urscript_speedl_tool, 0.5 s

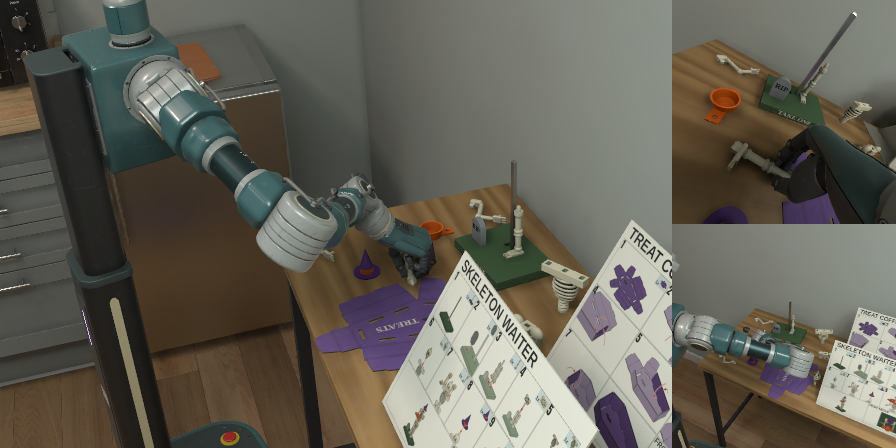R 62 1066 1580, -1 99 13, 100 0 7, 10, tips 15 32 125, 24 56 126, 6 57 126, -10 40 66, -22 39 60. Base. Camera 1903, -4 51 86, 100 8 0

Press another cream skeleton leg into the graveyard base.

speedl(in_tool([0.000, 0.000, 0.000, 0.00, 0.00, 0.00]), a=5)
rq_move(255)
set_thumb([0.006, 0.046, -0.018])
set_index([-0.006, -0.021, -0.010])
set_middle([-0.001, -0.020, -0.011])
set_ring([0.000, 0.000, -0.005])
set_little([0.001, 0.001, -0.005])
set_base([0.000, 0.000, 0.000])
